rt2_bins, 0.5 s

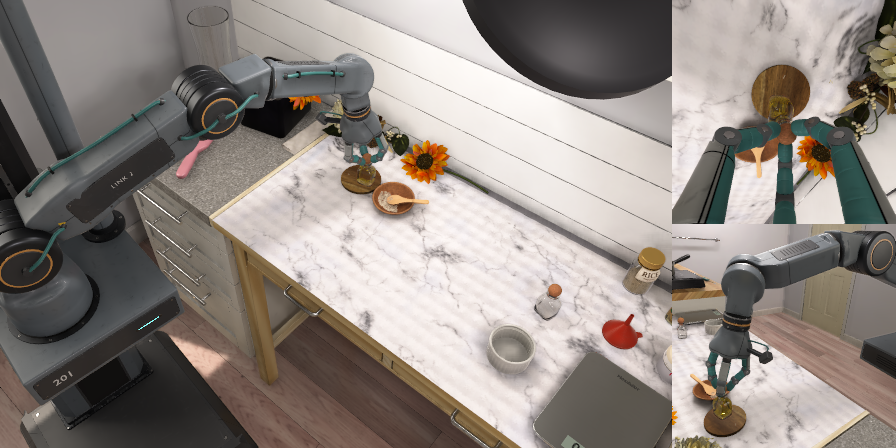R 141 726 89, 0 21 -98, 0 98 21, 16, tips 0 -13 144, 15 9 145, -14 10 145. Camera 872 -20 1002, -50 45 -74, 67 74 0

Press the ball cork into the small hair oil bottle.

0 128 129 141 128 128 128 204 128 128 128 128 128 128 128 128 128
